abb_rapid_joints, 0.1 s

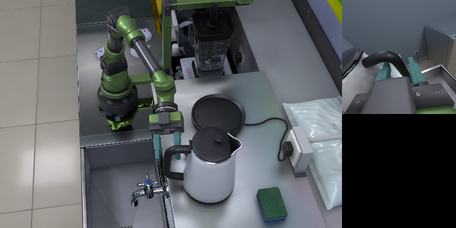R joints -21 15 0 86 -88 30 89, 601 126 141, 96 -10 -25, -15 -97 -18, 45. Camera 1308 17 1197, -63 10 -77, 15 99 1
MoveAbsJ [-21.0,15.2,-0.3,85.9,-87.7,30.4,89.2], vmax, fine, tool0;
g_MoveTo 44.9;

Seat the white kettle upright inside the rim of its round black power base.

MoveAbsJ [-19.9,17.5,0.0,82.6,-85.4,29.6,86.9], vmax, fine, tool0;
